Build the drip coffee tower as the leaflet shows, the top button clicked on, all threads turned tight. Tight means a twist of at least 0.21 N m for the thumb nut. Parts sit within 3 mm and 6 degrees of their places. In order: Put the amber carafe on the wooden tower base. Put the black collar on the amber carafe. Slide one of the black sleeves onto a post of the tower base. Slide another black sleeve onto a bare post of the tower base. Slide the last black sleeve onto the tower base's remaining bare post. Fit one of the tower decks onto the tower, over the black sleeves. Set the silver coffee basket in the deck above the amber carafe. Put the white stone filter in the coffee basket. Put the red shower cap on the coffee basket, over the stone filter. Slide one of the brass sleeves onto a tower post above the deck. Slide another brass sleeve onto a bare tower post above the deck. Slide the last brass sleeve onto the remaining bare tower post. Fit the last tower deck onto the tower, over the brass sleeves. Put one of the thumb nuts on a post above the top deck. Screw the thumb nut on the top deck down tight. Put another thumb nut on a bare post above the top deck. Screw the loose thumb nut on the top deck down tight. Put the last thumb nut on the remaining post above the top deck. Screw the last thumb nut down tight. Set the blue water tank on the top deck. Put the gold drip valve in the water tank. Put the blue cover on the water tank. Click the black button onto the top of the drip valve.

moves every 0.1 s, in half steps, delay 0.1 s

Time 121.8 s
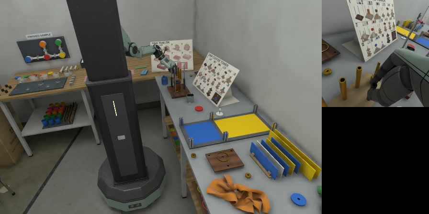C532 R517690698529593523562500421003t519538649i522569651m508553590r487548580e436613637

Rt501508498i501492497m500500497r500500498
Rt501514496i502487495m500499496r500500496
R500498500t501515495i502486495
R500482500t502515496i503485495m500500496r500500496
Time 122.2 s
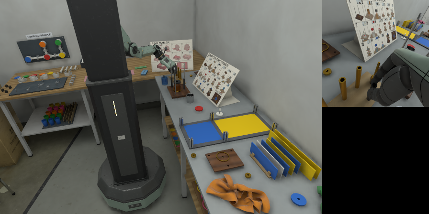C532 R517690698529593523562500421001t519540648i522567650m508552586r487548576e435613637

R500464500t502515496m500500496r500500497
R500446497499500499500r500500497
R501432493499496499500m500500496r500501497
R504422487497490497500
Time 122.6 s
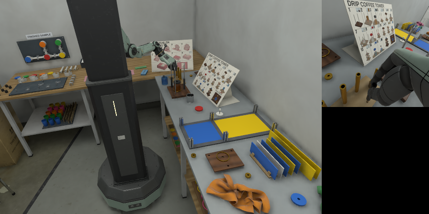C532 R517679698529593523563500422000t519540648i523567650m508552582r487549572e433615633

R506412480494486494500m501500496r500501497
R506412469493480493500
R508414460492476492500t503514495m500501497r500501497
R507416450491472489500
